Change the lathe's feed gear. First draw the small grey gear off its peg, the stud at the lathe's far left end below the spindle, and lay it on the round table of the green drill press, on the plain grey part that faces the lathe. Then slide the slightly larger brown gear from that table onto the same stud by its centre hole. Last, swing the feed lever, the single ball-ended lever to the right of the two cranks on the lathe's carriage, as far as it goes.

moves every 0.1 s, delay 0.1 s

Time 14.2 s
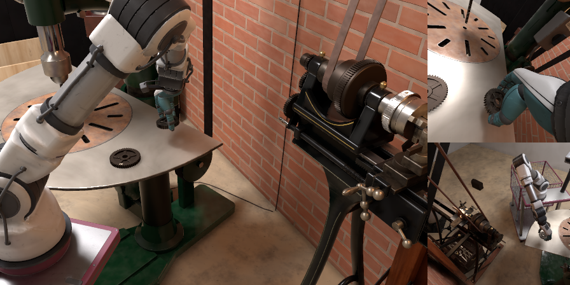C534 R463666520508600495463508592060t514510624i521585625m503585625r488579622e473555422

R477518500505497507500t502531494m502487498
R486523499503498504500
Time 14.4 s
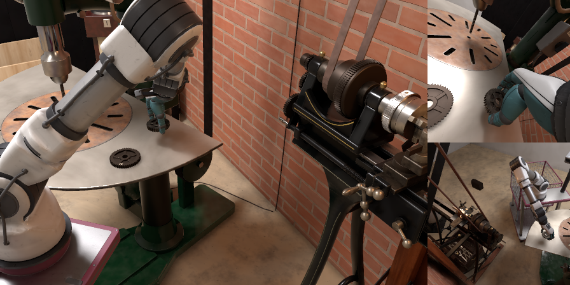C534 R456669521502600500459500591060t514510624i521585625m503585625r488579622e477559420

R493519499
R498514499
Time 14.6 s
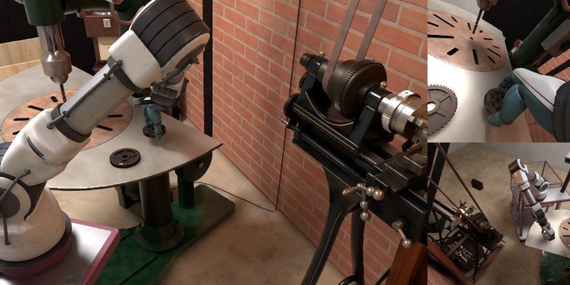C534 R454674521500600502458498591060t514509624i521585625m504585625r488579622e480563422

hold
R499500499
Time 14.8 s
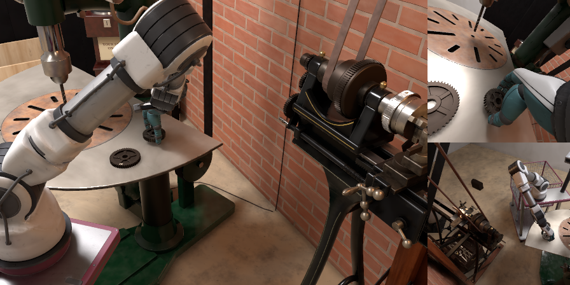C534 R454677521500600502458498591060t514509624i522585625m504585625r488579622e481564424

hold
Rt503532494i498481498
R499498500
